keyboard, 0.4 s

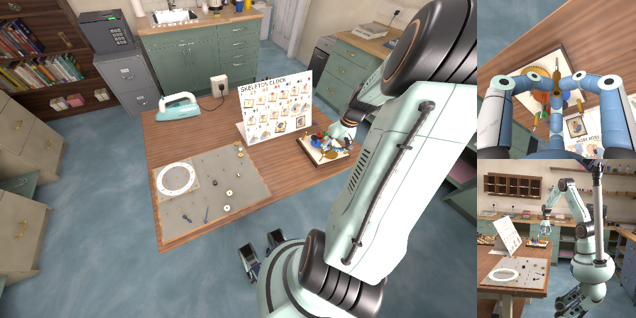R 401 549 442, 0 100 0, -79 1 61, 9, tips 0 -12 132, 11 6 132, -11 7 132. Base. Head -24 55. Camera 679, 0 82 57, 100 0 0

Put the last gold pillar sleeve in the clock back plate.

> f5 s3 x9
